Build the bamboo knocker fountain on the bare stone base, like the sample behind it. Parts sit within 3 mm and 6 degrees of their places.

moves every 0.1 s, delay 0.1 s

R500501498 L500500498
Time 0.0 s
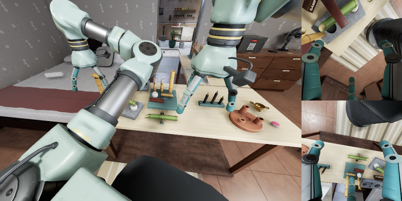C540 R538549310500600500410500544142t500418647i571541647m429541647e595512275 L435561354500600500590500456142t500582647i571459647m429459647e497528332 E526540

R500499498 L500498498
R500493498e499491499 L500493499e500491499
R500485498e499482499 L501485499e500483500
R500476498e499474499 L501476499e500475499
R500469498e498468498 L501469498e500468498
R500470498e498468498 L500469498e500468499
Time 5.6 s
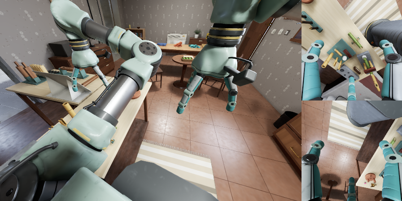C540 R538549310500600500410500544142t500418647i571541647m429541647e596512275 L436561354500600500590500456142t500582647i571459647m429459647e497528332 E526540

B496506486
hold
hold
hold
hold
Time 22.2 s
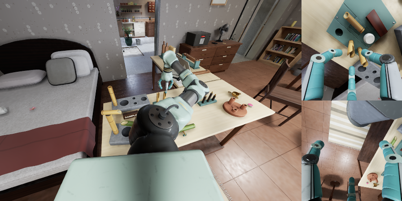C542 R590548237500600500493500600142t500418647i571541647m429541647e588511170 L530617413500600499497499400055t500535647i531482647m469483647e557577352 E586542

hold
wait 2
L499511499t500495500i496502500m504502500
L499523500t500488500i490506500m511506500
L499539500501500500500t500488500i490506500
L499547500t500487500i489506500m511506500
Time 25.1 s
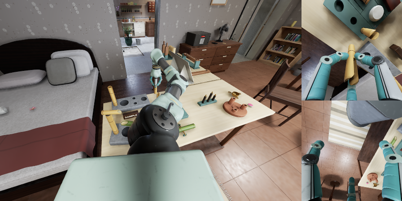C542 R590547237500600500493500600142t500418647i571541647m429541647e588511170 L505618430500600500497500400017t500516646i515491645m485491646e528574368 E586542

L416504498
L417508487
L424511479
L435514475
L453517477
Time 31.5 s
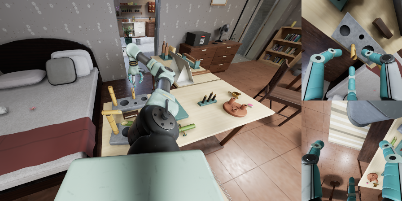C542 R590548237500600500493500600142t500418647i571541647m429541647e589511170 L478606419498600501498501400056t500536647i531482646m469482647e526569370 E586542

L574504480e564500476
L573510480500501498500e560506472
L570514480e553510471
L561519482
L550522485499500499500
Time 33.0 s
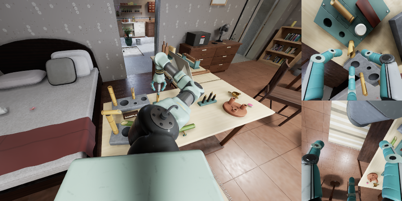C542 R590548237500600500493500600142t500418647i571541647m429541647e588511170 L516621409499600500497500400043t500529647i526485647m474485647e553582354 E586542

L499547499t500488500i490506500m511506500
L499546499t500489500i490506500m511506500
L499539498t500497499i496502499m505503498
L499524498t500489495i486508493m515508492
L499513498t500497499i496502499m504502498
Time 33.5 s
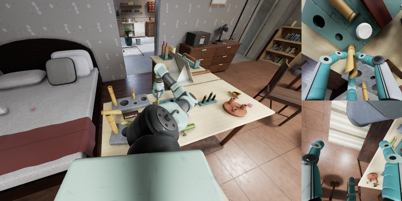C542 R590548237500600500493500600142t500418647i571541647m429541647e588511170 L516636409499600500497500400020t500518646i516491646m485491645e548597350 E586542

Lt500489496i488507495m512507495
L500504499500500499500t500481491i478513487m521513488
Lt500477487i471517480m527516481
Li472517480
Li473517481m525515483
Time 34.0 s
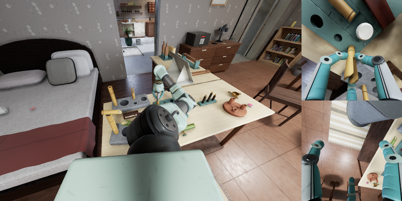C542 R590548238500600500493500600142t500418647i571541647m429541647e588511171 L516637409500600500497500400017t500516645i515491646m486492645e548597350 E586542

L500502499t500479488
L500498499t500479489i474516482
L500490499
L498479499
L494467499i475517482m524514484
L483462498t500480489i476516483m523514485
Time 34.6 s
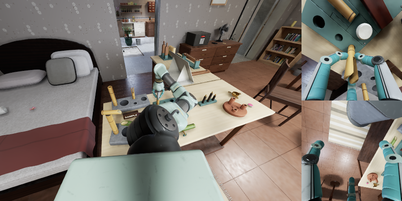C542 R590548237500600500493500600142t500418647i571541647m429541647e588511170 L515630409500600500497500400017t500516646i516491646m486492645e550593351 E586542

L466463497500501500500m523513485
L445469497t500481490i476516484m522513486
L429478497
L419486496499501500500
L415494496
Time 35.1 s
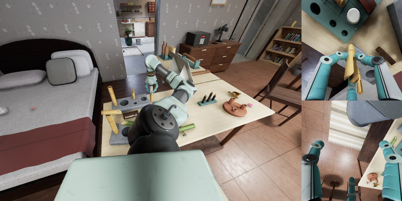C542 R590548237500600500493500600142t500418647i571541647m429541647e588511170 L492620408500600500496500400017t500516646i516491646m486492645e542580361 E586542

L419501495
L428507496500501500500i477516485m521513487
L446513496
L466518497
L483517498
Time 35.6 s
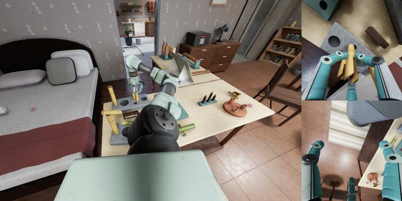C542 R590547237500600500493500600142t500418647i571541647m429541647e589511170 L469623407501600499495499400017t500516646i516491646m486492645e525577369 E586542

L493512499t500482490i478516484m520512487
Li478515485m520512488
hold
hold
hold
L499502499
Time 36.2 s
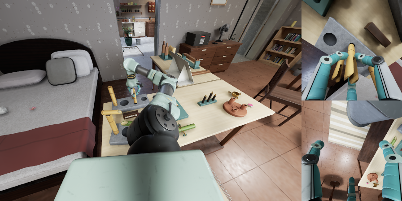C542 R590548237500600500493500600142t500418647i571541647m429541647e588511170 L468625407500600499495499400017t500516646i516491646m486492646e524578369 E586542

L498503499500501501500
L498505499
L498506499
L498507499
L498507499501500501500i479516485m519511488
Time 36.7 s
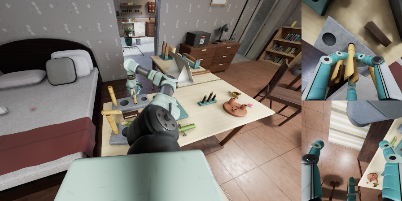C542 R590548237500600500493500600142t500418647i571541647m429541647e588511170 L467627407499600499494499400017t500516646i516491646m486492646e524579368 E586542

L498507499
L499508499
L499508499500500500500
L499508499
L499508499
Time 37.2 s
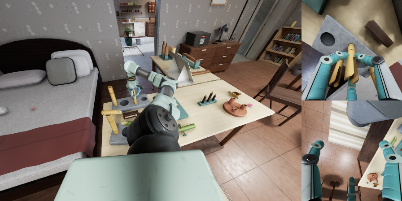C542 R590548237500600500493500600142t500418647i571541647m429541647e588511170 L467630407499600500494500400017t500516646i516491646m486492646e524581368 E586542

L499507499
L499507499
L499507499
L499508499
L499508499
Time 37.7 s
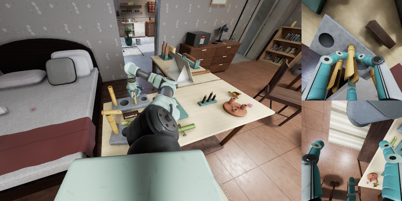C542 R590548237500600500493500600142t500418647i571541647m429541647e588511170 L467633407499600500494499400017t500516646i516491646m486492646e524583367 E586542

L499508499
L498507499
L499506499
L499501499
hold
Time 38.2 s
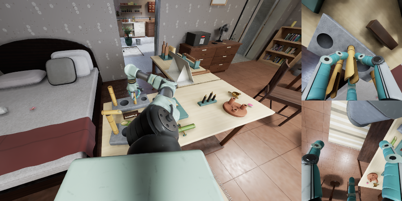C542 R590548237500600500493500600142t500418647i571541647m429541647e588511170 L467634407499600500494500400017t500516646i516491646m487492646e524584367 E586542

hold
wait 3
Lt501482491i479515486m518512490
Lt500491496i489508494m509506496
Lt500501500i500500501m501500500
L499501499t500502500i501499500m499499500
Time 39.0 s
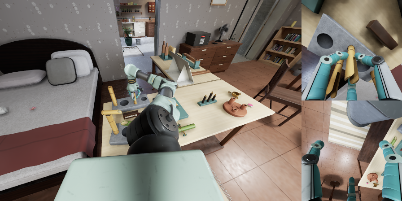C542 R590548237500600500493500600142t500418647i571541647m429541647e588511170 L467634407499600500494500400019t500517646i517491646m486492646e524584367 E586542

Lt500502500i502499500m498498500
Lt500503499i502499499m497498499
hold
Li502499500
Lt500501500i501499500m498499500
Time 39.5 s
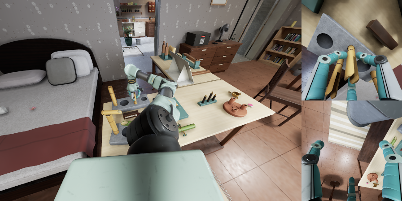C542 R590548237500600500493500600142t500418647i571541647m429541647e588511170 L467634407499600500494499400027t500521645i520489646m483490645e524584367 E586542

Lt500501501m498499501
Lt500501501m498499501
Lt500501501m498499501
Li500500501
Lt500501500
hold
L499498499t500505500i504497500m495498500
L499489499t500513500i512493500m488493500
L499476499t500521500i518489500m481490500
L499460499
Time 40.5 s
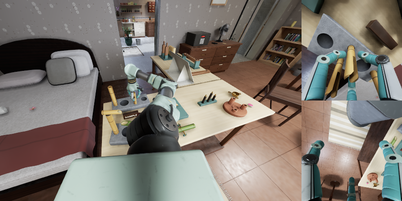C542 R590548237500600500493500600142t500418647i571541647m429541647e588511170 L467633407499600500494499400045t500531647i526485647m474485647e524582367 E586542

L500450499
L504450498500503500500
L511459496500506499500m499499500
L527476492500511499500
L543492488500517499500
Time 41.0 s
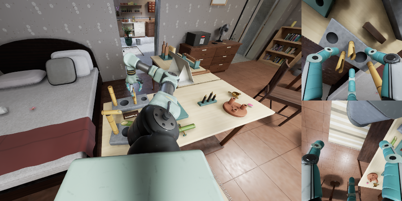C542 R590548237500600500493500600142t500418647i571541647m429541647e588511170 L469615407499600500490500400073t500545647i538478647m461478647e527572369 E586542

L560507485500523499500
L570518482500528500500
L574526481500532500500
L575532480500533499500
L573536480500533499500
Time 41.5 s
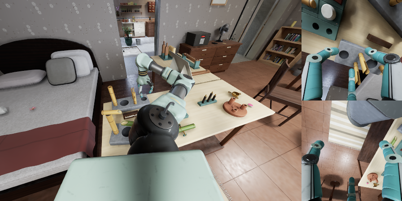C542 R590548237500600500493500600142t500418647i571541647m429541647e588511170 L497620400499600500453500412073t500545647i538478647m461478647e550577357 E586542

L570539481500532499500
L563539483499528499500
L552538485499523499500
L535534490500516499500
L519529494500510500500
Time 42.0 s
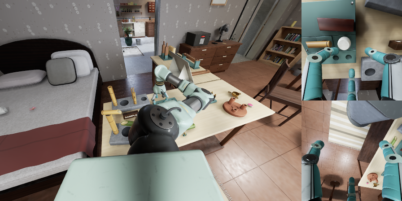C542 R590548237500600500493500600142t500418647i571541647m429541647e588511170 L521635394500600500424500435073t500545647i538478647m461478647e564587341 E586542

L507519497
L502510498
hold
hold
hold
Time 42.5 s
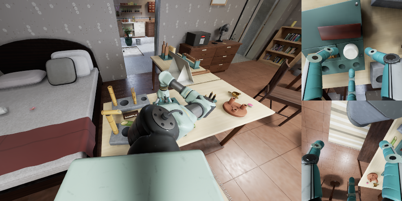C542 R590548238500600500493500600142t500418647i571541647m429541647e588511170 L523640394500600500421500438073t500545647i538478647m461478647e565591338 E586542

L499501499t500499500i499501500m501500500
L500508498t500491500i492505500m508504500
L501516498500500499500t500488500i490506500m510506500
L501521498t500488500i489506500m510506500
L500521498t500492500m507504500
L500515499t500493498i491505497m509505497
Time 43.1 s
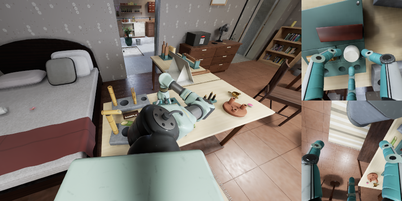C542 R590548238500600500493500600142t500418647i571541647m429541647e588511170 L524645393500600500421500438051t500533647i529483647m471483647e563596337 E586542

Lt500497500i497502500m503501500
Lt500495499i493504498m506504498
L499502499t500486496i483510493m515509494
Lt500478490i473516485m526515486
L499502499t500479491i474515486m524514487
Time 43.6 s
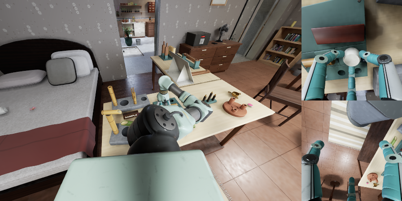C542 R590548238500600500493500600142t500418647i571541647m429541647e588511171 L524647393500600500421500438040t500528646i524485646m476486645e563597336 E586542

Lt500482492i477514488m521512489
Lt500483493i479514489m520512490
L499497499t500484494i480513490m519511491
L497490500500499500500t500485494
L491483505501496500500m518511491
L481479513501492500500i481513491m518511492
L468479522501488500500
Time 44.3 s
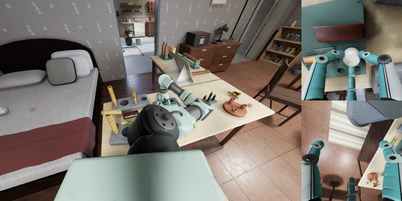C542 R590548238500600500493500600142t500418647i571541647m429541647e588511170 L520642396500600500424500434040t500528646i524486646m476486645e562594339 E586542

L455482531500483500500
L446486538500480499500
L441490541500477499500
L441493542500477499500m517510492
L443495540500478500500
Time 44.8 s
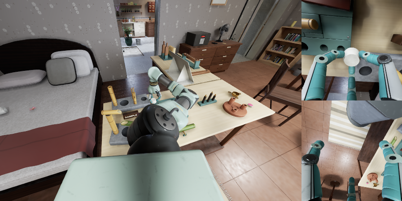C542 R590547237500600500493500600142t500418647i571541647m429541647e588511170 L500638411501600500446500416040t500528646i524486646m476486645e545590355 E586542

L449497536501481500500
L457500530501485500500i482513491
L469504521501489500500
L481509512
L491510505
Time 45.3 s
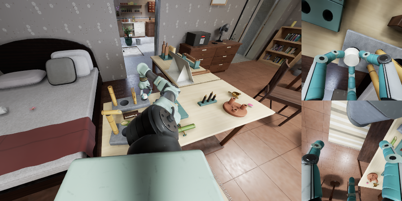C542 R590548237500600500493500600142t500418647i571541647m429541647e589511170 L486639421501600500461500408040t500528646i524486646m476486645e526589364 E586542

hold
hold
L499501499
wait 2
L499501499
L499503499
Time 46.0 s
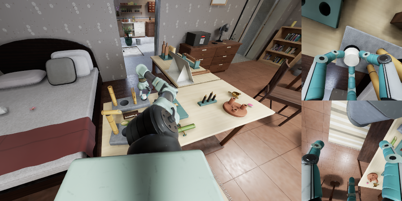C542 R590548237500600500493500600142t500418647i571541647m429541647e588511170 L485640422501600500462501408040t500528646i524486646m476486645e525590364 E586542

L499505500e496504499
L499506500
L499507500
L499507499
L499508499
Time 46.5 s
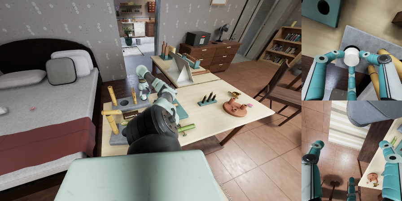C542 R590548237500600500493500600142t500418647i571541647m429541647e588511170 L485643422501600500462501408040t500528646i524486646m476486645e524592364 E586542

L499507499
L499507499
L499507499
L499506499
L499504499
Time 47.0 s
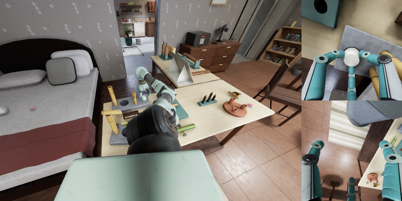C542 R590548237500600500493500600142t500418647i571541647m429541647e588511170 L485646422501600500462501408040t500528646i524486646m476486645e523593363 E586542

L499500499
hold
hold
hold
hold
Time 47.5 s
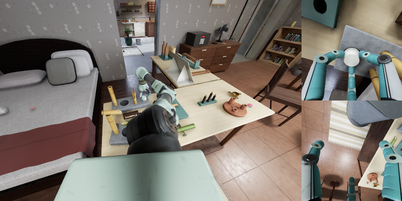C542 R590548237500600500493500600142t500418647i571541647m429541647e588511170 L485646422501600500462501408040t500528646i524486646m476486645e523593363 E586542

hold
Lt500489496i487510494m513508494
Lt500497499i496503499m504502499
Lt500501500i501500500m499500500
Lt500502500i502499500m498499500
Lt500503500i503498500m497498500
Lt500504500i503498500m497498500
hold
Li503499500m497498500
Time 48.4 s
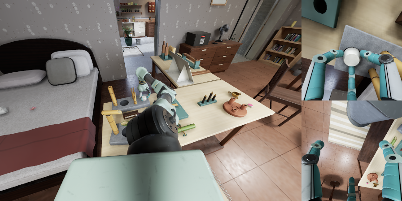C542 R590548237500600500493500600142t500418647i571541647m429541647e588511170 L485646422501600500462501408050t500534646i529483646m472484646e523593363 E586542

Lt500501500i502499500
Lt500501500i502499500m497499500
Lm498499500
Lm499500501
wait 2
L499490499t500506500i505497500m495497500
L500480498500499500500t500510500i508495500m491495500
L506472493500498500500m492495500
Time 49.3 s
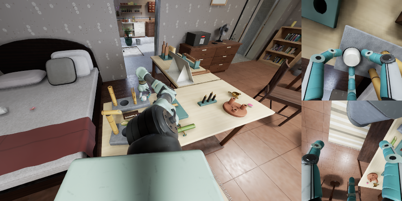C542 R590548237500600500493500600142t500418647i571541647m429541647e588511170 L485643422501600500462501407064t500540646i534480646m466480647e524592364 E586542

L516471485500496500500i505497500m495497500
L532475473500493500500
L546480462500490500500
L558486454499487500500
L563490449499485500500
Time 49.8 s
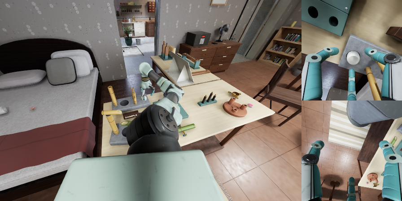C542 R590548237500600500493500600142t500418647i571541647m429541647e589511170 L496634413500600501470501405074t500545646i539477646m461477647e541590358 E586542

L566494447499484499500
L566497445500484499500
L566500445500483500500
L566502445499483500500
L566504445499483500500
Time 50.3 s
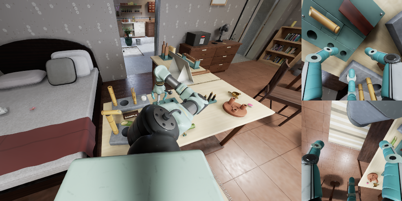C542 R590548237500600500493500600142t500418647i571541647m429541647e588511170 L524632391500600501494501400074t500545646i539477646m461477647e565594337 E586542

L567505445499483499500e544502431
L566507445499484500500e537504429
L566509446499484500500e532502427
L565512446499484500500e524506426
L564515448500485499500e514511429
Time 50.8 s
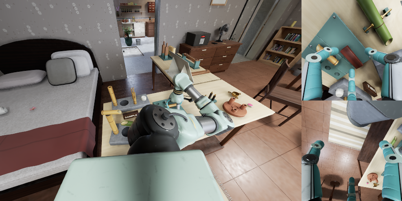C542 R590548238500600500493500600142t500418647i571541647m429541647e588511171 L549634371500600500515500401074t500545646i539477646m461477647e579597308 E586542

L557519453500487499500e506514436
L547523460500489499500e499516447
L532526472
L518525484499495500500
L507519493
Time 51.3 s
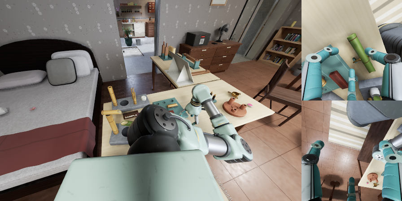C542 R590548238500600500493500600142t500418647i571541647m429541647e588511171 L569643356500600500530500405074t500545646i539477646m461477647e578605288 E586542

hold
hold
hold
hold
L498510497501501499500t500496500i497502500m504502500
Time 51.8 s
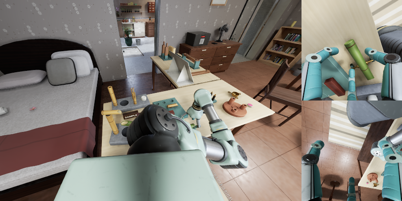C542 R590548238500600500493500600142t500418647i571541647m429541647e588511171 L570646354500600499531500405074t500545646i539477646m461477647e576607288 E586542

L497519497t500489500i490506500m510506500
L496526497t500489500i490506500m510506500
L497526498t500489500i490506500m511506500
L498519498t500489500i490506500m511506500
L499511499t500489500i490506500m511506500
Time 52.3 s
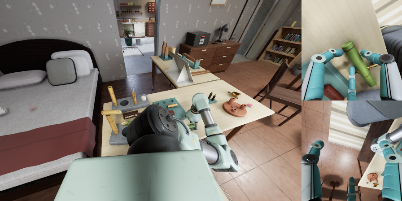C542 R590548238500600500493500600142t500418647i571541647m429541647e588511171 L569655354500600500531500405043t500529646i526485647m475485647e570615286 E586542

Lt500489500i490506500m510506500
Lt500496498i495504497m505505497
Lt500487493i485511491m515511490
Lt500477488i476517483m525518482
Lt500475489i476517484m525518483
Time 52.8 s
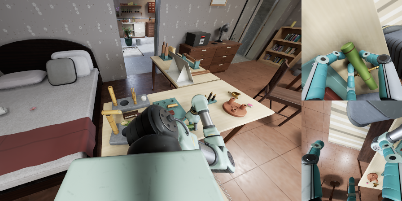C542 R590548238500600500493500600142t500418647i571541647m429541647e588511171 L569655354501600500531500405028t500529646i514487643m487487642e570616286 E586542

Lt500474489i481516487m519517487
Li487515491m512516491
Li489515491
hold
hold
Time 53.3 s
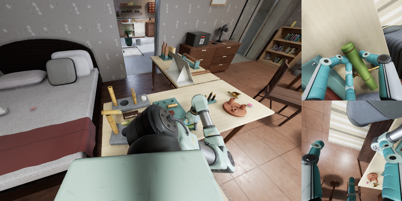C542 R590548238500600500493500600142t500418647i571541647m429541647e588511171 L569655354501600500531500405022t500528646i507487641m495487641e570616286 E586542

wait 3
L499493499
L498483500
L493470505500500501500
L485460511500500503500
L470455521499500504500
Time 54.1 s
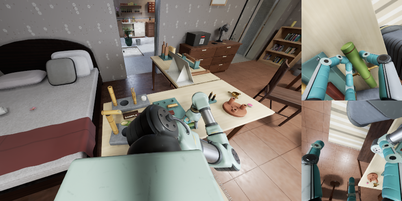C542 R590548238500600500493500600142t500418647i571541647m429541647e588511171 L567646356499600500531500405022t500529646i507487641m495487641e575609288 E586542

L457456530499500505500
L447459538498500505500
L442464542498500506500
L439468545498500506500
L437471546498500506500e489466568
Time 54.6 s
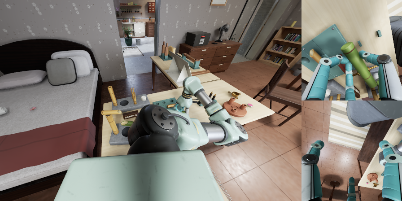C542 R590548238500600500493500600142t500418647i571541647m429541647e588511171 L548632370493600498531500405022t500529646i507487641m495487641e580593310 E586542

L436474546498500506500e482470567
L436476546498500506500
L436478546498500507500
L435479547498500507500
L435480547499500507500
